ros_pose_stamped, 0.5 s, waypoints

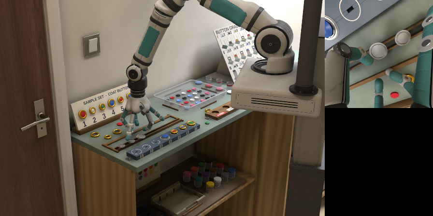R 580 -34 37, 0 0 -100, 94 -34 0, 43, tips 0 -30 132, 111 -36 131, 17 24 132, -17 24 132, -112 -36 130. Base. Camera -89 1738 955, 28 -87 -40, -95 -30 -1
pose: {position: {x: 0.5804, y: -0.0337, z: 0.0365}, orientation: {x: 0.819, y: 0.574, z: -0.001, w: 0.000}}
gripper: {position: 0.0427}
thumb: {thumb_x: 0.0000, thumb_y: -0.0295, thumb_z: 0.1322}
index: {index_x: 0.1106, index_y: -0.0358, index_z: 0.1314}
middle: {middle_x: 0.0173, middle_y: 0.0236, middle_z: 0.1324}
ring: {ring_x: -0.0171, ring_y: 0.0237, ring_z: 0.1323}
little: {little_x: -0.1119, little_y: -0.0365, little_z: 0.1299}
base: {forward: 0.0000, left: 0.0000, turn_left: 0.000}

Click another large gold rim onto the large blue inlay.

pose: {position: {x: 0.6813, y: -0.0427, z: 0.0270}, orientation: {x: 0.950, y: 0.311, z: 0.000, w: -0.002}}
gripper: {position: 0.0430}
thumb: {thumb_x: 0.0000, thumb_y: -0.0292, thumb_z: 0.1323}
index: {index_x: 0.1136, index_y: -0.0368, index_z: 0.1284}
middle: {middle_x: 0.0174, middle_y: 0.0235, middle_z: 0.1324}
ring: {ring_x: -0.0167, ring_y: 0.0233, ring_z: 0.1323}
little: {little_x: -0.1125, little_y: -0.0364, little_z: 0.1288}
base: {forward: 0.0001, left: -0.0001, turn_left: 0.000}
